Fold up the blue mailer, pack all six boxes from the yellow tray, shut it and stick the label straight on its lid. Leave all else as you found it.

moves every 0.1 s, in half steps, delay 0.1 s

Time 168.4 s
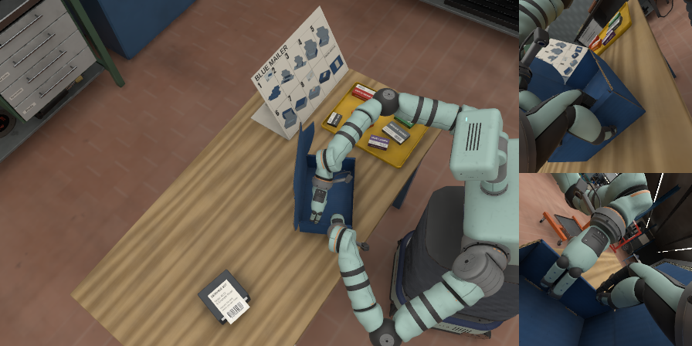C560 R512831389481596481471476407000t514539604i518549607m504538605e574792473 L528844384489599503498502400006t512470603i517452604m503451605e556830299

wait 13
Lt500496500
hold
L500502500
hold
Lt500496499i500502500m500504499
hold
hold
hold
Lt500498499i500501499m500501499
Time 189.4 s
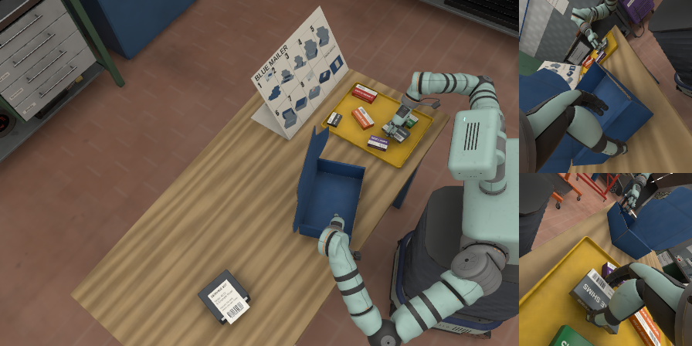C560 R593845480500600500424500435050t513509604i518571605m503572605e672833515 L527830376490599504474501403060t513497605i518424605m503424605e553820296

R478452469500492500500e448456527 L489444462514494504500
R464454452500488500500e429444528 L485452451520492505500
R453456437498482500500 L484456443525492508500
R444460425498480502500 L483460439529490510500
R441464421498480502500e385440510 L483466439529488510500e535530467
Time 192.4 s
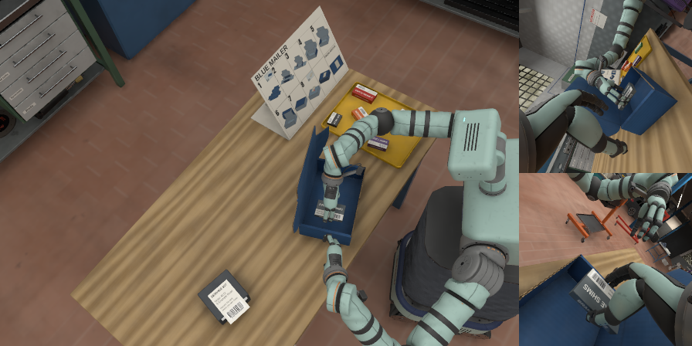C560 R525826394500600500471500404050t512509604i518571605m503571605e573811467 L518808352474588539486536408060t513497605i518424605m503424605e568822280

hold
L503496505
hold
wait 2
R504534503
R504572503
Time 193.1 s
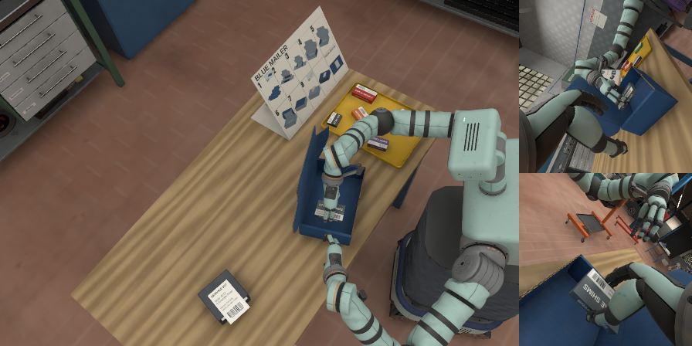C560 R525826394500600500471500404050t512509604i518571605m503571605e573811467 L518808353474588539486536408060t513497605i518424605m503424605e568822280

R504582503500502500500
R503572505
R504550503
R504530501
R502518500
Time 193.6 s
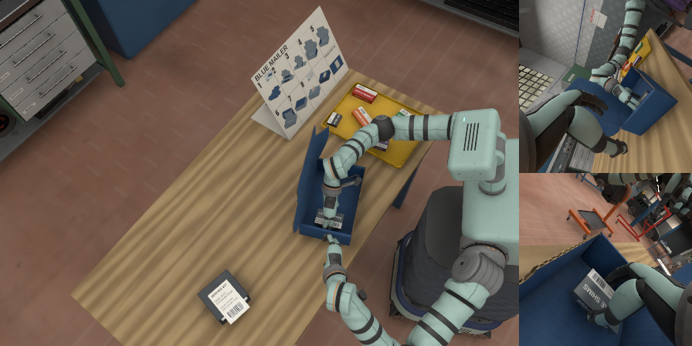C560 R525845394500600500471500404050t512509604i518571605m503571605e576824468 L518808353474588539486536408060t513497605i518424605m503424605e568822280

R502512500
hold
R504498503
hold
hold
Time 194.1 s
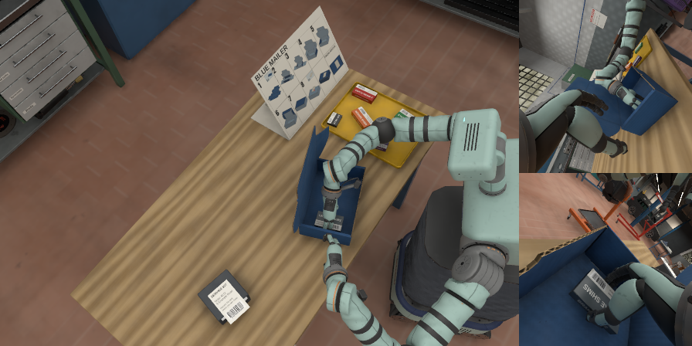C560 R525849394500600500471500404050t512509604i518571605m503571605e577826468 L518808353474588539486536408060t513497605i518424605m503424605e568822280

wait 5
Rt500509500i500495500m500497500
R502498502t499500500i500499500m500499500
Rt500499500i500501500m500501500
Rt500499500i500502500m500502500
Rt500499500i500503500m500503500
Rt500498500i500503500m500503500
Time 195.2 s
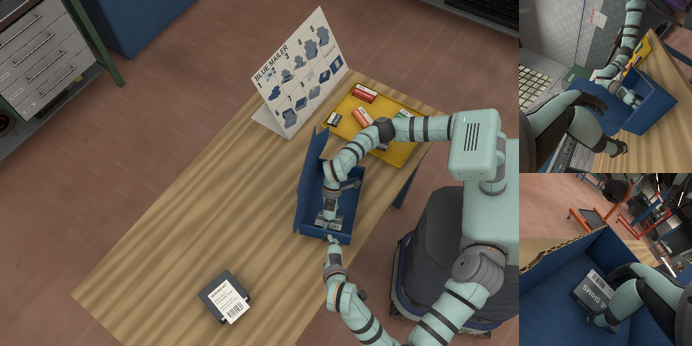C560 R525849394500600500471500404054t512506605i518573605m503573605e577826468 L518808353474588539486536408060t513497605i518424605m503424605e568822280

Rt500497500
Rt500497500
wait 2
R504482501
R504460501
R503438505
R505422507
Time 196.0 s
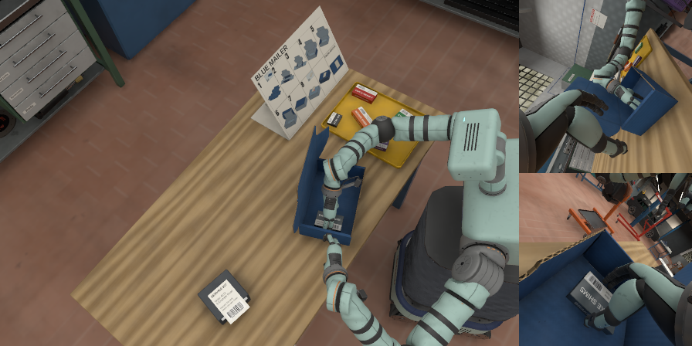C560 R525845394500600500471500404060t512503605i518576605m503576605e576824468 L518808353474588539486536408060t513497605i518424605m503424605e568822280

R505420511
R506430515
R511450522
R514472532500502500500
R518486545500506500500
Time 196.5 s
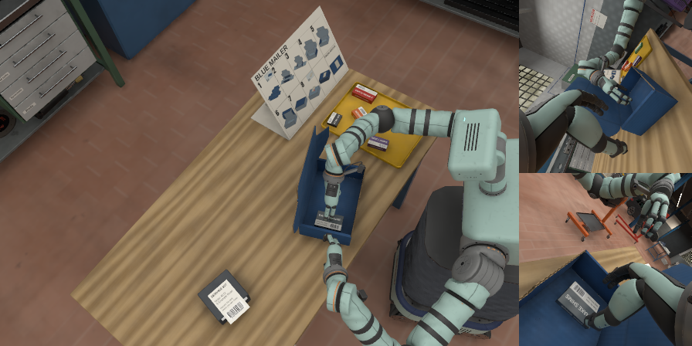C560 R526828397500600500471500404060t512503605i518576605m503576605e574812471 L518808352474588539486537408060t513497605i518424605m503424605e568822280

R524492558498508500500
R530492571498508500500e530514559
R535494582500512498500e537510564
R538494588500514498500e546506571
R541494595500516500500e556502575
